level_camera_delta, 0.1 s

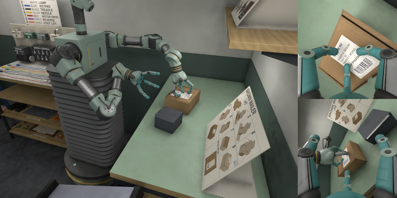R 34 478 1000, 88 24 -42, -20 97 12, 142, tips 0 -82 147, 71 41 146, -71 41 146. L 220 556 1043, 31 93 -21, -85 17 -51, 49, tips 0 32 133, 28 -16 133, -28 -17 133. Base. Camera 645, 0 49 87, 100 -1 0

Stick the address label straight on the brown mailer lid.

R486489470498502500500t500500500i500500500m500500500 L500500500500500500501t500501501i500500500m499500501 B500500500
